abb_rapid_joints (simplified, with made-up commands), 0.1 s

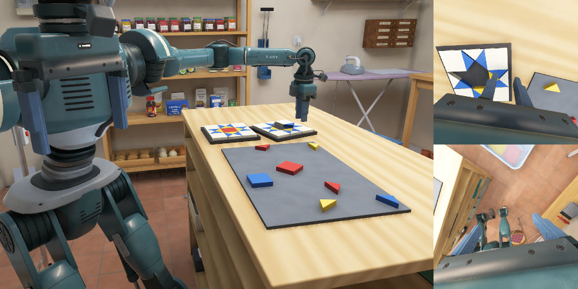R joints 129 55 -102 117 -61 98 -117, 355 -217 253, 0 0 -100, 0 -100 0, 110. L joints 68 88 -67 68 -91 90 24, 358 657 74, 0 0 -100, 69 -72 0, 34. Torso joints 403. Base. Camera 725 -475 376, -51 79 -33, 84 54 -2
T_ROB_R: MoveAbsJ [129.3,54.7,-101.6,117.4,-60.6,98.2,-117.5], v10, fine, tool0;
T_ROB_R: g_MoveTo 110.0;
T_ROB_L: MoveAbsJ [67.6,87.6,-67.4,68.3,-91.1,89.8,24.5], v10, fine, tool0;
T_ROB_L: g_MoveTo 33.7;
Set_torso [402.8];
Set_base [0.0,0.0,0.0];

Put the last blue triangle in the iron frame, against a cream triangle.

T_ROB_R: MoveAbsJ [128.8,55.0,-101.9,118.0,-61.1,97.6,-117.4], v30, fine, tool0;
T_ROB_L: MoveAbsJ [70.3,82.9,-68.1,72.4,-93.2,91.5,23.0], v400, fine, tool0;
Set_torso [408.1];
Set_base [0.1,-0.1,0.0];
